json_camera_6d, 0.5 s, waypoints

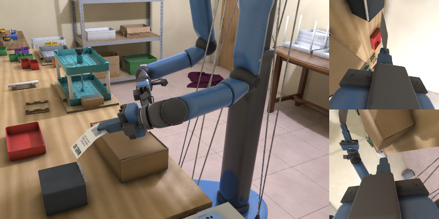R -73 3 1228, 9 71 -70, 12 69 71, 0. L -182 55 926, -94 22 26, -33 -79 -52, 0. Base. Camera 617, 2 -91 -42
{"right": {"position": [-0.073, 0.003, 1.228], "rotation": [-0.989, 0.148, 0.025, 0.121, 0.693, 0.710], "gripper": 0.000}, "left": {"position": [-0.182, 0.055, 0.926], "rotation": [-0.090, 0.572, -0.815, -0.331, -0.789, -0.518], "gripper": 0.000}, "base": [0.000, 0.000, 0.000]}

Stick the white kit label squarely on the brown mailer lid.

{"right": {"position": [-0.128, -0.022, 1.169], "rotation": [-0.810, 0.007, -0.587, -0.414, 0.702, 0.580], "gripper": 0.000}, "left": {"position": [-0.150, 0.009, 1.021], "rotation": [-0.069, 0.563, -0.824, -0.282, -0.803, -0.525], "gripper": 0.003}, "base": [0.000, 0.000, 0.000]}
